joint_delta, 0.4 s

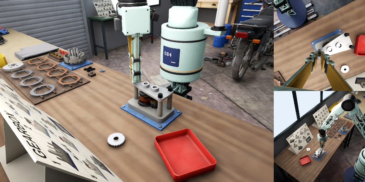R joints -17 35 121 0 24 -129, 643 192 948, 0 0 -100, 55 83 0, 12. Torso joints 159. Base. Camera 1080 636 1245, -61 -61 -50, -69 72 -3

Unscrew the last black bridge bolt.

R500501499497501493510 B500500500
